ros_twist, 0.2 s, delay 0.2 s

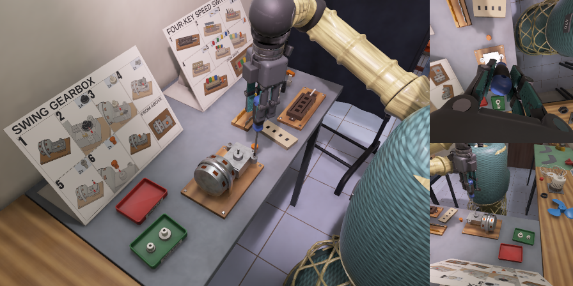R 463 78 250, 0 0 -100, -90 44 0, 31. Camera 190 639 761, 41 -56 -72, -81 -59 0

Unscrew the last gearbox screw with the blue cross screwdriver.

twist: {linear: {x: 0.001, y: 0.005, z: 0.055}, angular: {x: 0.00, y: 0.00, z: -0.05}}
gripper: {position: 0.000}
